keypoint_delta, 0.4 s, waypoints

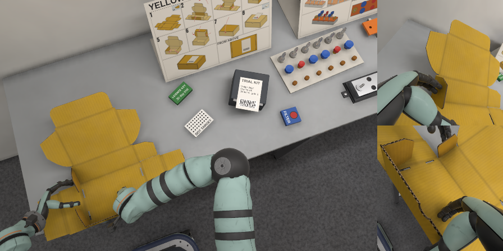R -188 1056 33, 15 92 -36, -52 38 77, 65, tips 13 -5 104, 17 73 105, 4 74 104. L -359 1000 70, 86 41 30, 46 -40 -79, 70, tips 13 2 105, 18 -80 105, 4 -81 105. Base. Camera 1932, 0 96 28, 100 0 0

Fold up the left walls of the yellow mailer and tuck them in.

R500509500505494493501501499t500501500i501507500m500504501 L452525389503491526488469537t500500500i499499500m500500500 B500500500
